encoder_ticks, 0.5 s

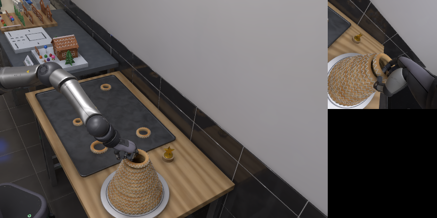R joints 150 64 -110 56 -94 60 106, 46 -763 205, 0 0 -100, 50 -87 0, 4, tips 15 27 90, 15 50 92, 5 37 53, -9 36 47. Torso joints 773. Base. Camera -652 -1095 1022, 77 23 -60, 35 -93 9
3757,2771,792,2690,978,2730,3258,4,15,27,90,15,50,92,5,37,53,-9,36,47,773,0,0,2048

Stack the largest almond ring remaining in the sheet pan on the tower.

3753,2769,802,2700,979,2723,3250,0,15,33,88,17,41,87,5,37,53,-9,36,47,773,0,0,2048
